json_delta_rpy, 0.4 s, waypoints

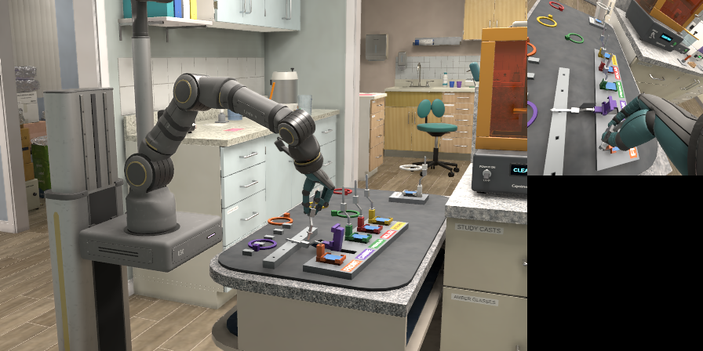R 522 -12 137, -30 -2 -95, 67 71 -22, 3, tips 13 27 105, 13 49 105, 6 37 55. Base. Camera 970 -1258 481, -41 89 -19, 91 41 -1

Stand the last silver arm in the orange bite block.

{"arm": {"position": {"x": 8.4, "y": -10.1, "z": 1.1}, "rotation": {"roll": 4.3, "pitch": -4.0, "yaw": 18.3}, "grip": 0.00, "thumb": {"thumb_x": 0.1, "thumb_y": 5.1, "thumb_z": -1.4}, "index": {"index_x": 0.7, "index_y": -5.0, "index_z": -1.3}, "middle": {"middle_x": 0.0, "middle_y": 0.2, "middle_z": 0.3}}, "base": {"forward": 0.1, "left": 0.1, "turn_left": 0.0}}
